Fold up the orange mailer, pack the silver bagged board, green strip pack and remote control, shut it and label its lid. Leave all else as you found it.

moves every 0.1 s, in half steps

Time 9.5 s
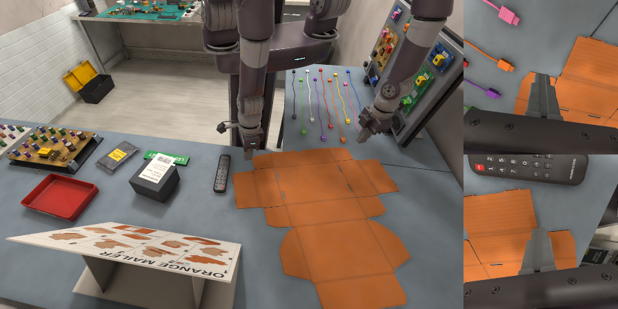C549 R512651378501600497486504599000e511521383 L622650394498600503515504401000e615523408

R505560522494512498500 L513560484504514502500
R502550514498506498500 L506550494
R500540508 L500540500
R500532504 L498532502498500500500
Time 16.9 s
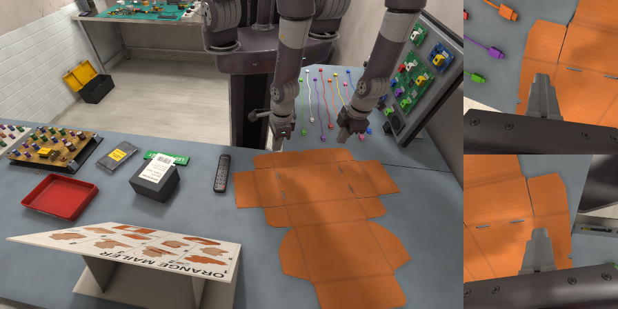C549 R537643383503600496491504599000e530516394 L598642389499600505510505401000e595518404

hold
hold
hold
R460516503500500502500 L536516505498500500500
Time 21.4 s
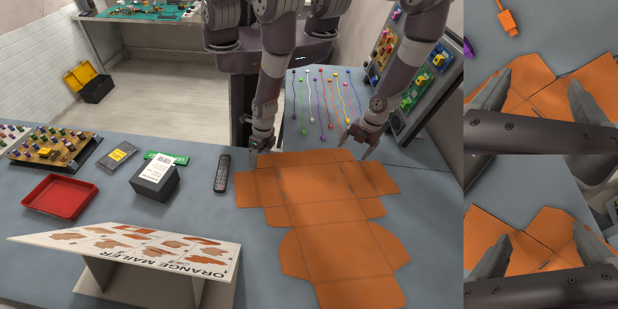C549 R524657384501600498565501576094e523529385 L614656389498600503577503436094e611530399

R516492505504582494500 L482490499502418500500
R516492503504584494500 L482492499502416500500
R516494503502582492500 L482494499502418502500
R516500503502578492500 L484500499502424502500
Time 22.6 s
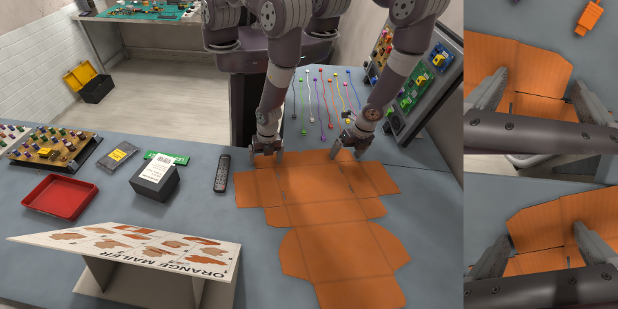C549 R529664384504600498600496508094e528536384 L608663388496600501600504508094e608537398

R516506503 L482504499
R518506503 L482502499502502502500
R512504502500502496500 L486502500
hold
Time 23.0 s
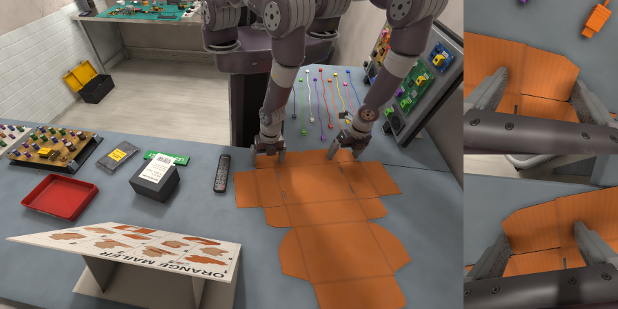C549 R531664384503600498600498508094e530536385 L607663388497600502600503509094e606537397

R508504502
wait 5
L492502500
hold
hold
R502502500498500492500 L498500502502502508500
R498502500498500488500 L502500502500502512500
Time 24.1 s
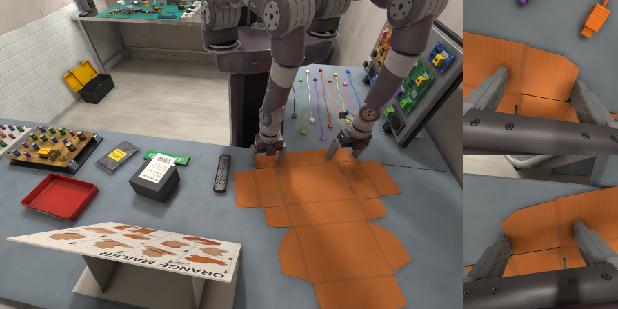C549 R531664384504600498600496508094e530536385 L607663388495600502600505508093e606537397

R502502500 L498502500
R508504502 L492504500502500504500
R510504502496500500500 L492502500506500498500
R510502502492502506500 L490500502508500494500
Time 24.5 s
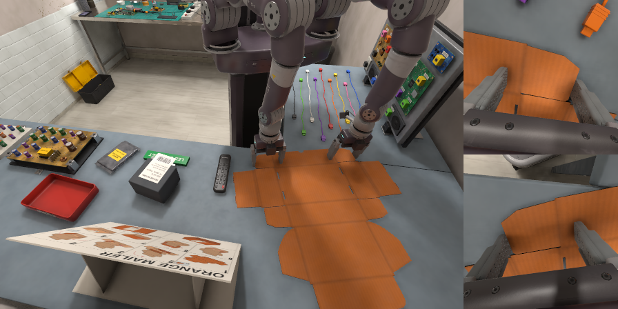C549 R531664384503600497600498508094e530536385 L607663388497600503600503508094e606537397

R510498500488502512500 L490496502510500488500
R512494500485500518500 L490492502513502480500
R518494499485500520500 L494490500513502472500
R516494499489498518500 L488488508507500472500
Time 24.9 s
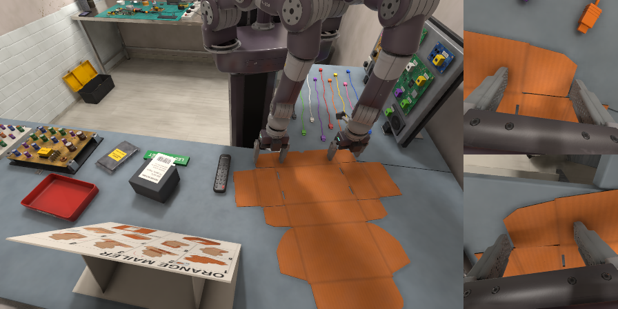C549 R532662385488598488599513507093e540535389 L606661387512599510599487508093e598536393

R514488494494494508500 L490486512504496488500
R514482490498492498500 L494480514502494502500
R512476492500490494500 L496476512500492508500
R510474492500490494500 L494478512500490508500
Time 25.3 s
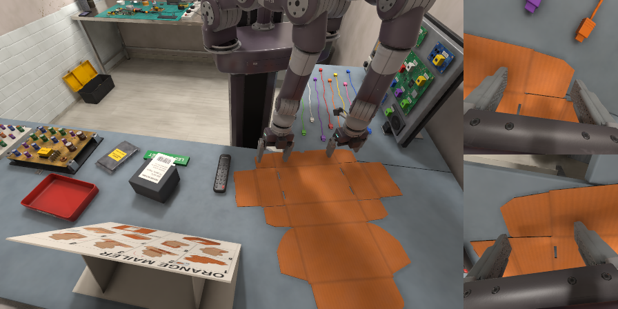C549 R535658383489598486598513513094e542532391 L605657390511599512598488513094e596532394

R508480492500492494500 L492480512500492506500
R508484492500492494500 L494484510498492506500
R506490496 L496490506
hold
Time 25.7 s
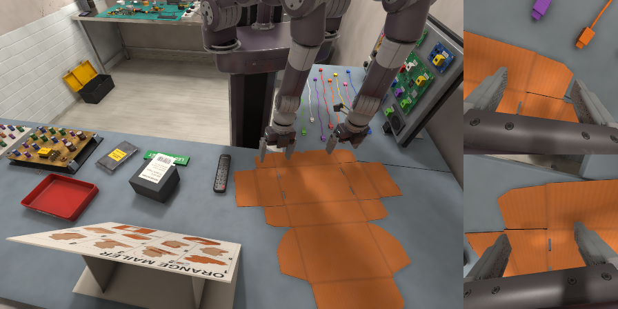C549 R536655381493599486598510518094e540528391 L604654391507599511598491518094e598529395

R500500502500500498500
hold
hold
R498498502
hold
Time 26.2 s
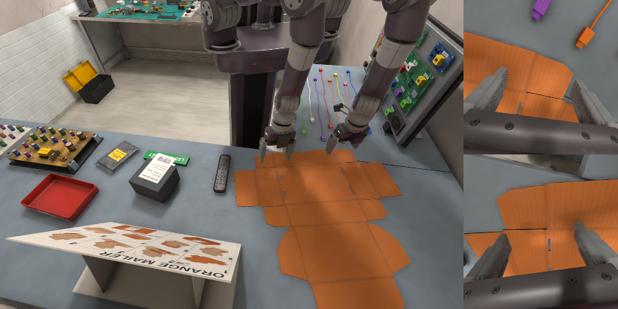C549 R537655381494599486598509518094e539528391 L604654391507599512598491517094e598528395

hold
hold
L498500504
hold
R496500502 L500500500500502502500
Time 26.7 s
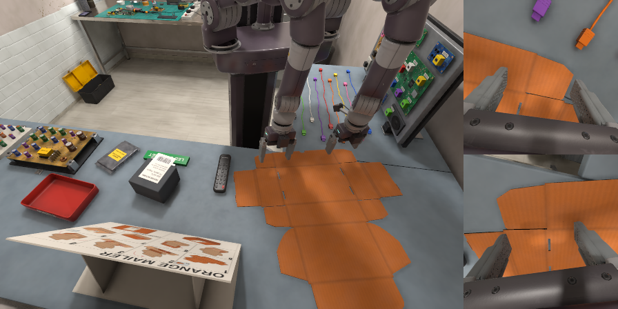C549 R536655381494599486598509518094e539528391 L603654391507599512598491517094e597529395

R490506504504504494500 L506506494496504508500
R482510507510508488500 L514512492490508514500
R476510509512510486500 L518514489487512518500
R474510509512510486500 L520514489487512518500
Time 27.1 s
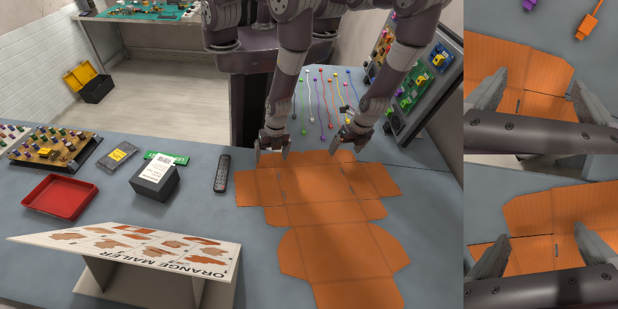C549 R533658383501600493599500512094e533530389 L607657389499600504599500511094e604530394

R474512509512510486500e451512478 L516516491489510516500e524530567
R478514509512510486500 L508518490493506516500
R486520508508506492500 L502516496500504512500e498534574
R496524504 L502516498
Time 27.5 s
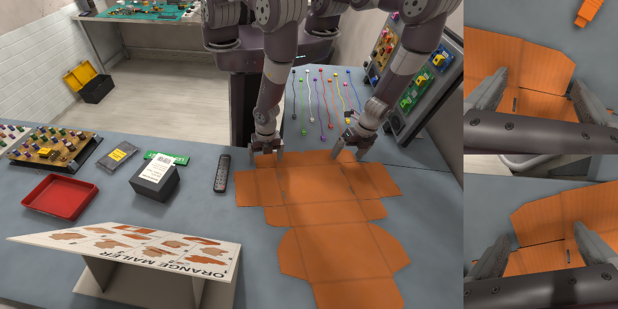C549 R529662384508600500599492506094e525533383 L609662387492600499599508506094e611535395

R498522504 L498512508
R502508500 L498506506
R506506502 L492506504
R512506502500500498500 L488506504
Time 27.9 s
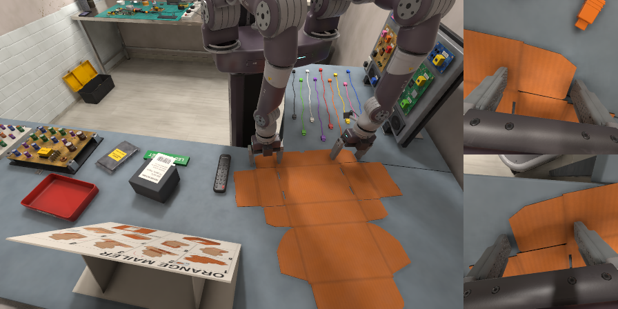C549 R530663384507600500600493506094e526536383 L609663387493600499600507506094e610537397

R516504503 L482506503
R518504503 L480504503
R514504502 L484504503
hold
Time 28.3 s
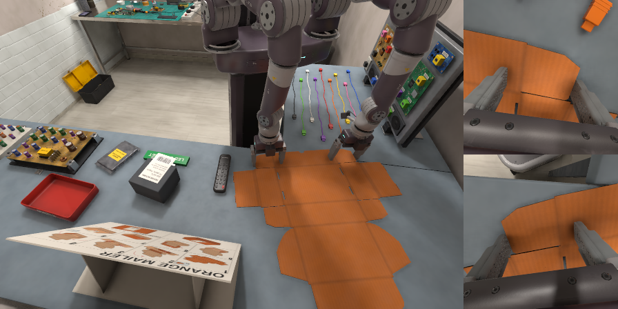C549 R531664384506600501600494506094e528536384 L607663387494600500600506507094e608537397

hold
R506500502500500490500 L488498504500500510500
R506494502500500486500 L488494502500500514500
R506490502499500484500 L488490502499502518500
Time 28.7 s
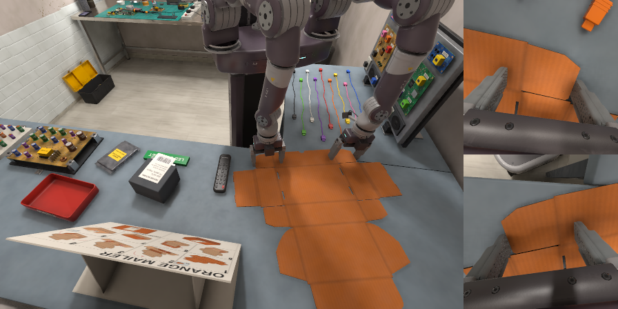C549 R531663384510599501599490506094e526536383 L607662387490599499599510507094e609536397

R506488500499500484500 L488488504499502518500
R508490500500500488500 L488490504500500512500
hold
R508498498498498494500
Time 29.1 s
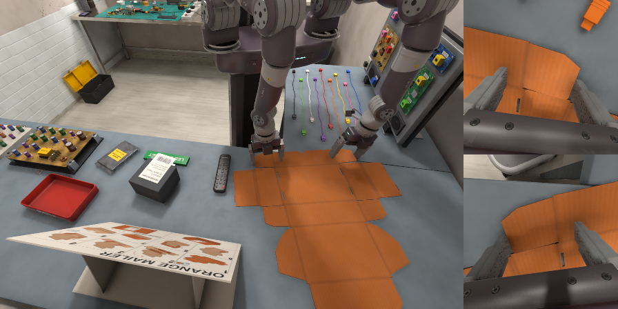C549 R531662385515599501599485506094e524535382 L607660387485599499599515506094e612535398

L488500504500500506500
hold
hold
R508490498498500488500 L488492504500500512500
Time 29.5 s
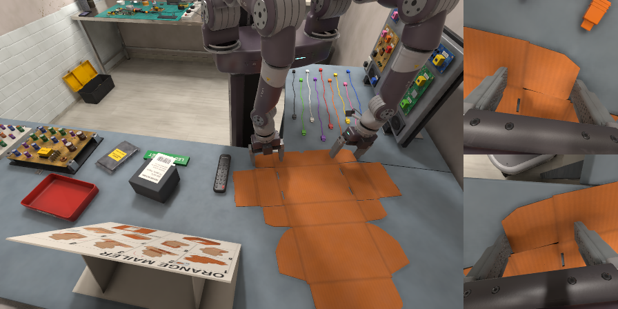C549 R531661385516599501599484506094e524535382 L607660387484599499599516506094e612535398

R508482498499500480500 L488484504499500520500
R510486498 L488488504
hold
hold
hold
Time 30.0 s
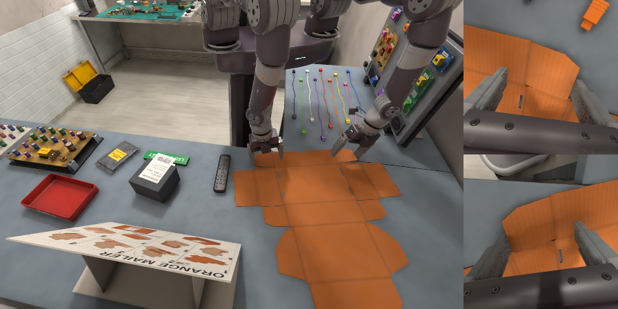C549 R531659385521598501598479505094e521533380 L607658387479598499597522506094e615534399

R510488498500498490500 L486490504500500510500
R512478500500498486500 L484480503500500514500
R514476498 L482476505
R516478499498498492500 L480478505500498508500
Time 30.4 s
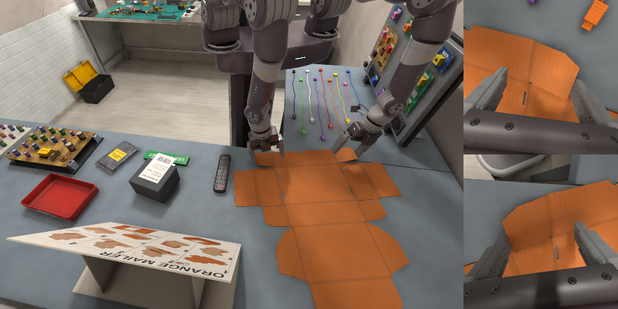C549 R532656385525597502597475506094e519530380 L606655387475597498597525506094e616531400

R520480495498494496500 L480482509500494504500
R522482491498492498500 L478484513502492502500
R524486491498490498500 L477486515502490502500
R524488491498488498500 L479490515500490502500
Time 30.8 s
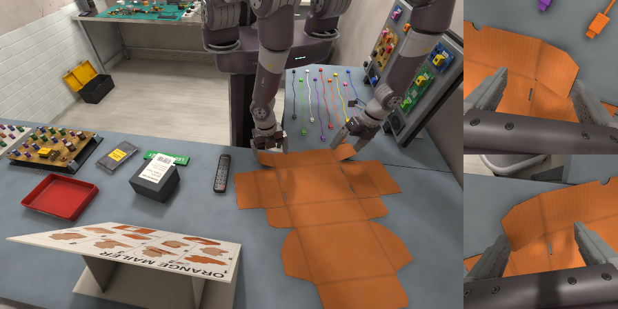C549 R535651383523597502597477510094e522525382 L604651389477597498597523511094e613526401

R520490495500488500500 L486490512500490500500
R514488494498492500500 L488486512500492498500
R506490498498496500500
R500494500 L496496506500498500500
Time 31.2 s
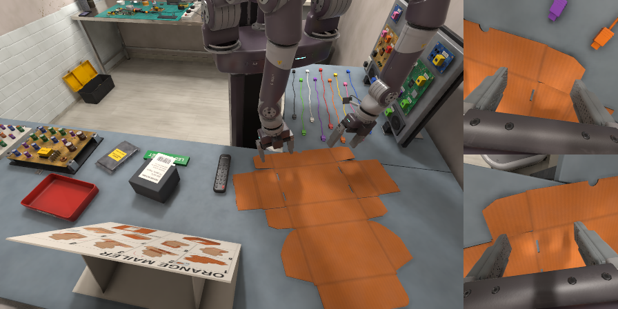C549 R538650382522598503596478517094e524523383 L601649391478598496596522517094e611524402

hold
hold
R484504501492472502460 L512504498484528493460
R466508501484444505460 L526506495466556485460
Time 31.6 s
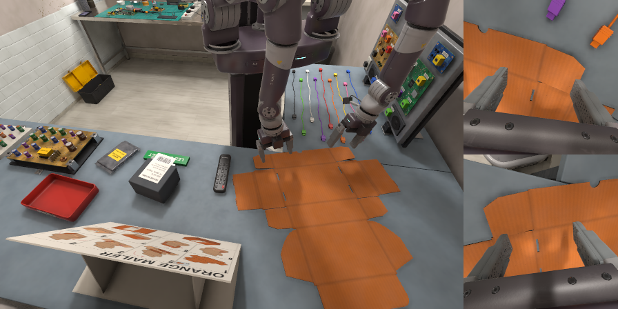C549 R537650381521598503594479525076e524524383 L602649390479598493597521508085e611525404

R458508501482434507460 L532506495461566479460
R458508499484434509460 L532506497463568475460
R458508497484436509464 L532508499471568469460
R460508497486436510500 L532510501481568463484
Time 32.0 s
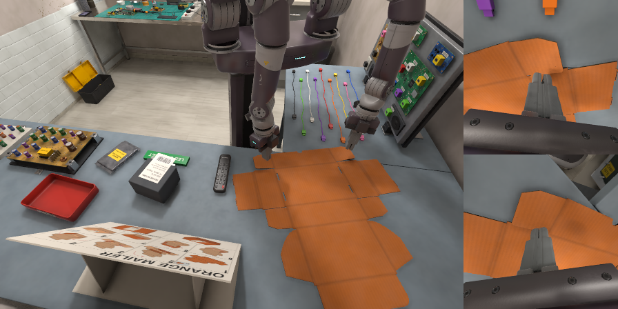C549 R528652381515599499571490569000e518525385 L610651388490596475590498457000e607529421

R460508499488434512500 L532510503493568460500
R460508497488434514500 L534510505505566458500
R458508497490434514500 L534508505513568464500
R460508499492436514500 L530508505519570473500
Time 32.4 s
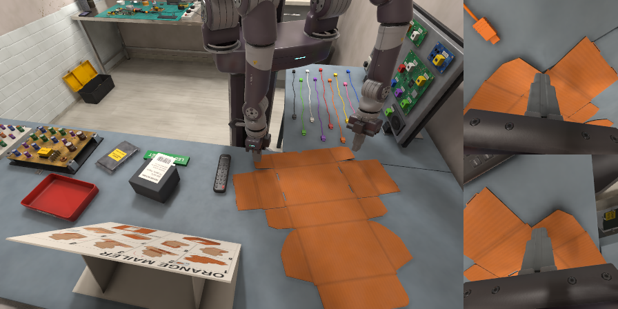C549 R520654380508600497530501595000e512528391 L618653389505597477554478419000e605532424

R464506499494444512500 L526508505523564485500
R468506499496450510500 L522506505522556495500
R476514499498460510500 L516514507518544501500
R490532500498480506500 L504534504510522500500
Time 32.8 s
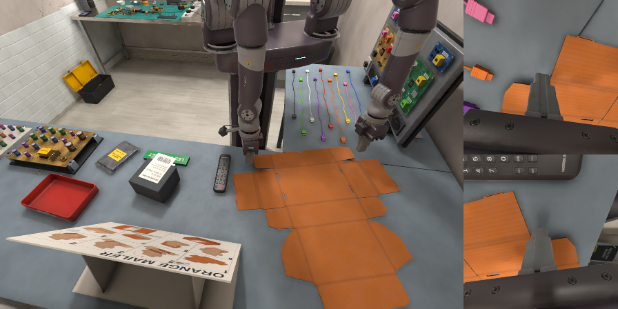C549 R513657380502600495491505600000e508530394 L623656390504599491513490401000e613531410

R502542502 L496542502502506500500
R506534504500500500500 L492532500
R508518504 L490516500
R512506502 L486506500
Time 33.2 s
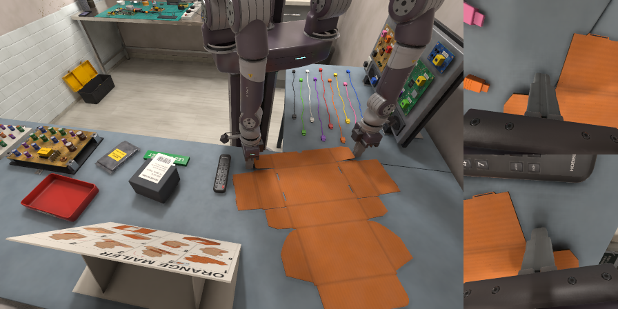C549 R514664380501600495489505599000e509538394 L621663390504600492510491401000e613538408

R514500500 L488500502498498500500
R512498496500496498500 L496498508498496500500
R512498492500494498500 L500498514500494502500
R512498490498494498500 L499498516500492502500
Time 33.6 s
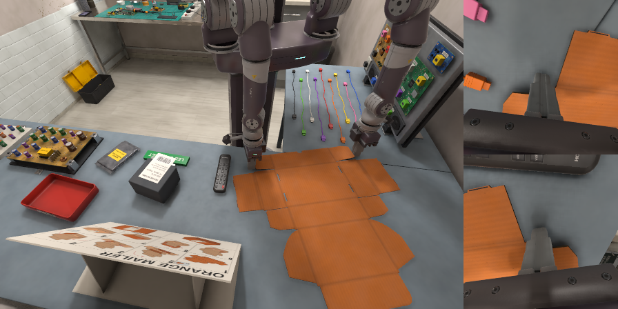C549 R516664379501600496487504599000e511538393 L621663391505600491513491401000e612538410

R514498490498494498500 L499500516500492502500
R514498490500492498500 L499500518500494500500
R514492492 L499500516500496502500
R516474497500498498500 L498500508500498502500
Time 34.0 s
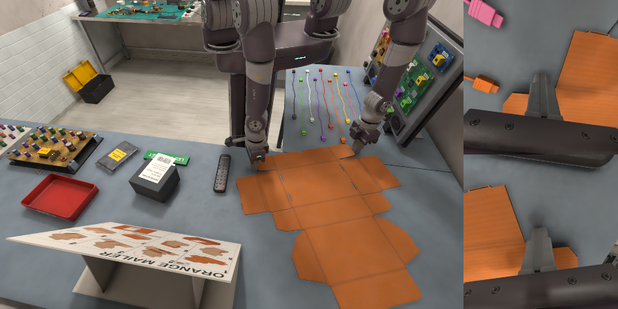C549 R518664377501600496482505598000e513537391 L622663393505599491517490402000e612538413

R520458503 L498500504
R526450505 L496500504
R534448509
R548454512
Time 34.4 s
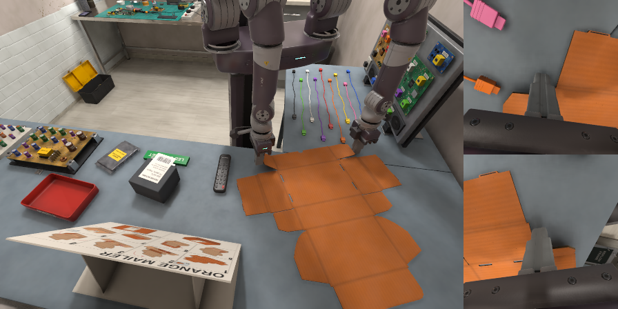C549 R523654377502600495482505598000e517527392 L622663394505600491518491402000e612538413

R558464514
R568478514502500498500
R570494516
R568510516502500496500
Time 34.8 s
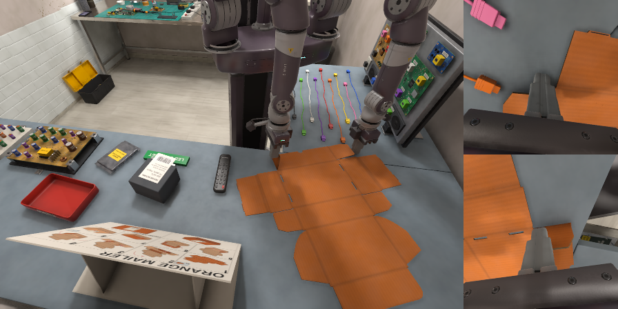C549 R537649380502600496482504598000e529522393 L622663394504600491518491402000e612538413

R560524514
R548538512
R538544509
R524542507
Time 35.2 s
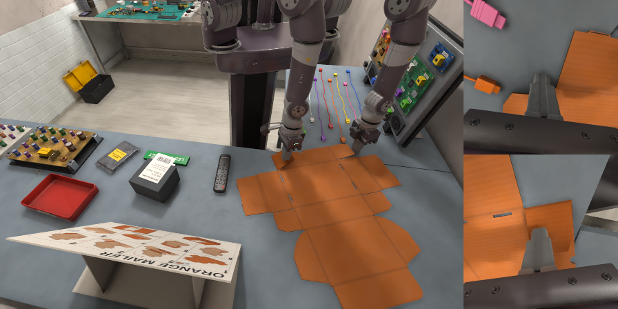C549 R548657382502600497482504598000e539530394 L622663394504600491518491402000e612538413

R514534502
R506524502 L494498500
R502514502 L490490500
R498506502 L488472500
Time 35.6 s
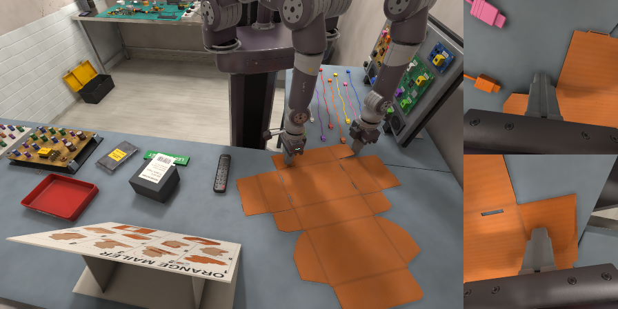C549 R550662383503600496482504598000e540535394 L622662394505600491518491402000e612537413

R498506502 L482458499
L472450497
L462450493498500502500
L450454490
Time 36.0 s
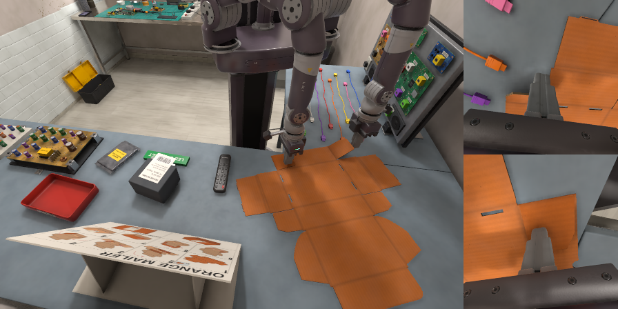C549 R550662383503600496482504598000e540535394 L617653393505599491518490402000e608528413

L440464490
L432476488500500504500
L430492488
L432510490500500504500
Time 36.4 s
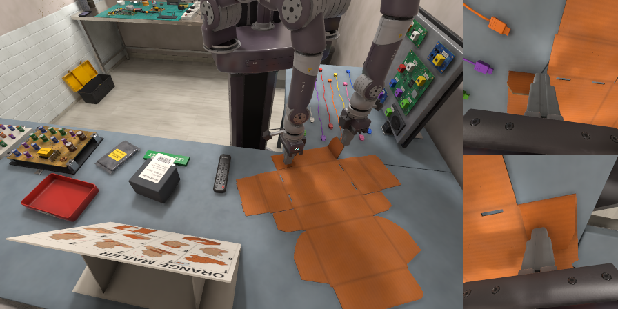C549 R550662383504600496482504598000e540535394 L603648390503599490518490402000e597523411

L438524492
L448536492498500504500
L462542493
L476542497
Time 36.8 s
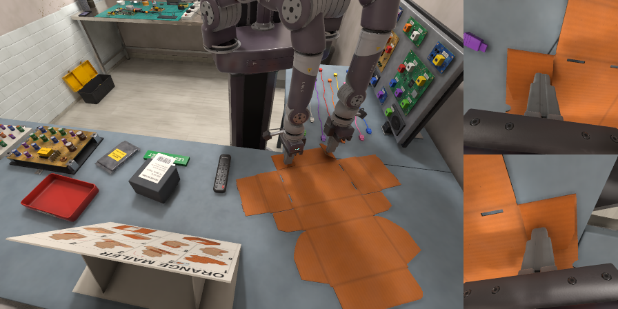C549 R550662383504600496482504598000e540535394 L591655388501599490518490402000e589530410

L486536500
L492524502
R498504502 L496512502
R496498502 L500498500
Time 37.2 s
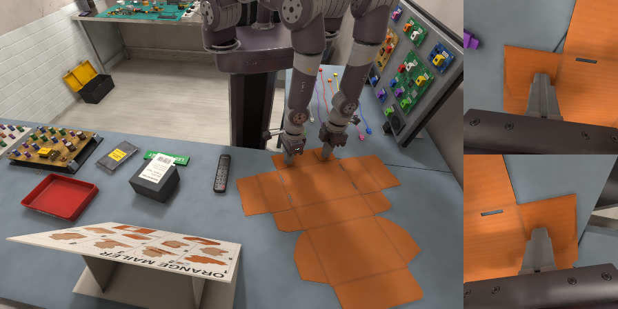C549 R550662383504600496482504598000e540535394 L589661388501599490518490402000e588536410

R494484502 L504484500
R486460500 L512460502
R476442497 L520442505
R464440497 L530440509500500498500
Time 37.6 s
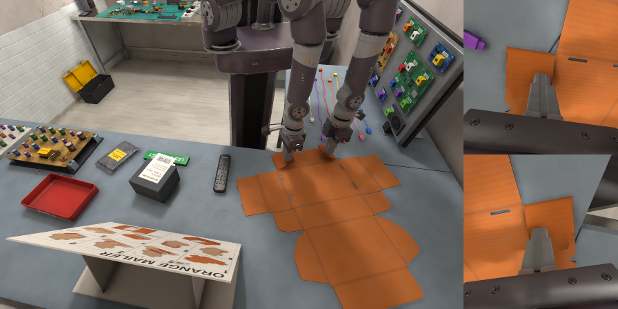C549 R548655382503600496482504598000e538528394 L592653388501599489518490402000e590529411

R458444497 L536444509
R460448495 L536448507
R468460495500500502500 L530458507
R482480499 L516478507
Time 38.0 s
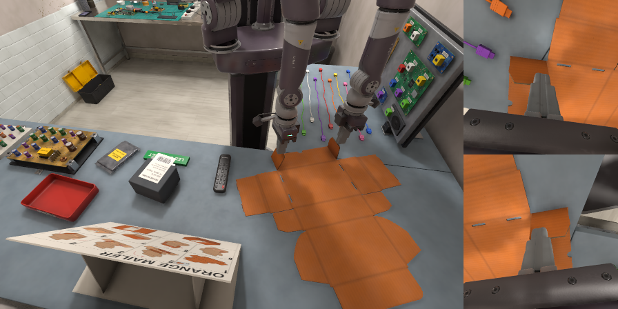C549 R540644380503600496482504598000e531517393 L599643390501599489518489402000e595518412

R492494502
hold
hold
hold
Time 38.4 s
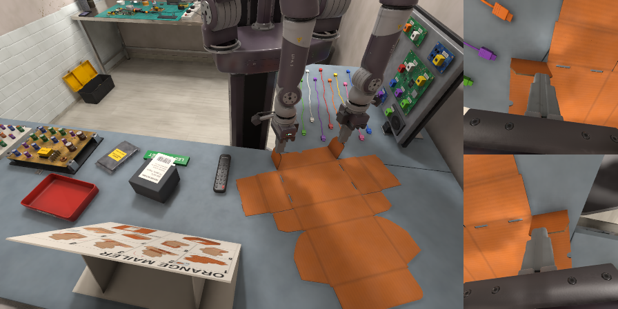C549 R540643380503600496482504598000e531517393 L600642390501599490518490402000e596517412

hold
hold
L500498500
hold
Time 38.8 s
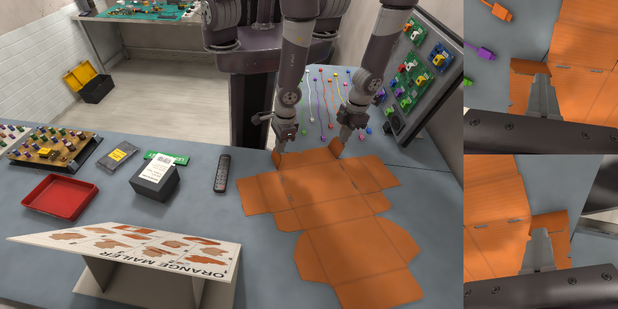C549 R540643380503600496482504598000e531517393 L600642390501599490518490402000e596517412

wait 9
R500498504
hold
hold
hold
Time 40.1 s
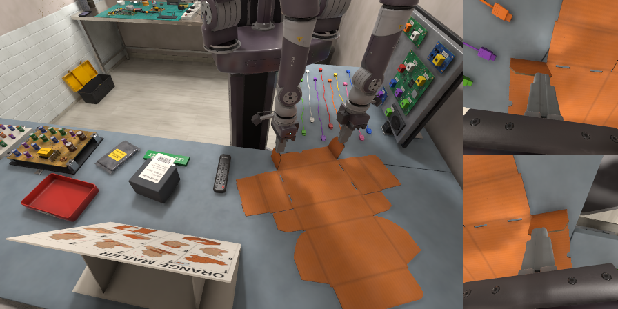C549 R540643381503600496482504598000e531516393 L600642390501599490518490402000e596517411

R495498466502532498540e480504485 L515498464486468500540
R490496428504566496540 L530496427472436503540
R491498406508586492540 L537500413470424507540
R497506396510594490540 L537506409474422511540
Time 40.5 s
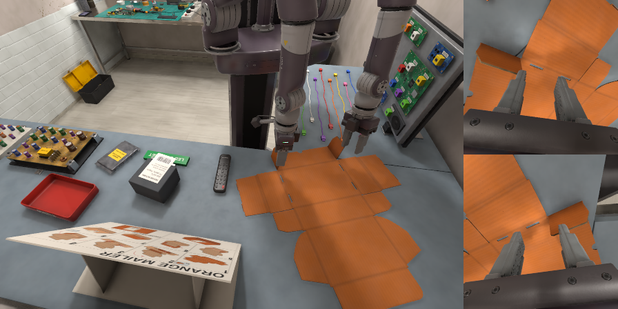C549 R539643369503600497519502598053e527518387 L606642377505597476553477419043e596522416

R499512420506572494540 L528510425486436512540
R500512452502544498514 L518508453498458510521
R501508472500528498500 L511506472506472508500
R501506476500524498500e496508494 L509506476508476506500e516500440
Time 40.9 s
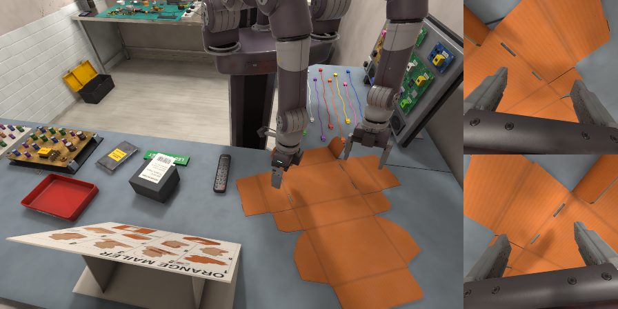C549 R539646355505600499555498583094e524524381 L610644365507596475580480444094e600525406

R499506474500524498500e490522496 L509508476508476506500e516500440
R499508472502524498500 L509510476508476508500
R501510466502528498500 L511512470512470510500e513518462
R504516442504548498500 L518518447520450513500
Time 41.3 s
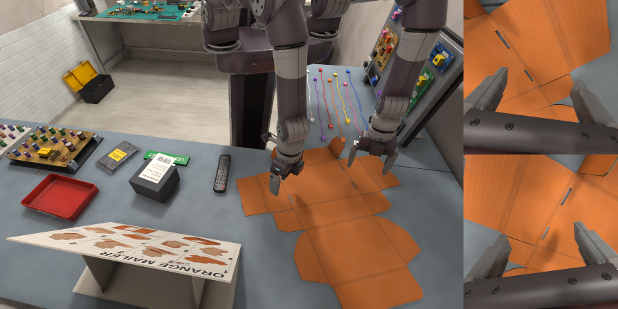C549 R539648349506600500571496571094e522529379 L613647360507598483590486459094e603526395

R503524418506568498500 L521524419525424521500
R503528406508576496500 L521528411521418527500
R503530414508570496500 L523530419511426524500
R502538452504542498500 L513538454504456514500
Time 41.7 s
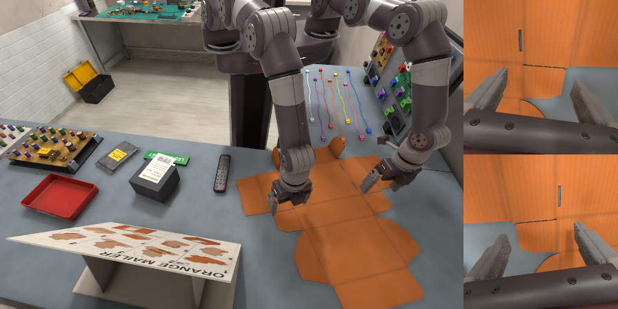C549 R540655330508600503596492525094e519545373 L618654343493600499599507513094e607548392

R498546488 L504542488
R498538502 L502536502
R500526502 L500526502
R500516500 L500516500
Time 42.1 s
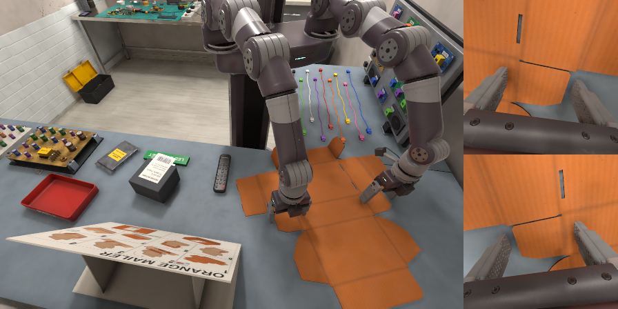C549 R540663328508600502598491519094e519555373 L618662341491600499598509519094e608560392

R502508502 L498508500
R506504502 L494508500
R512502502 L488508498500500502500
R518502505 L480508497
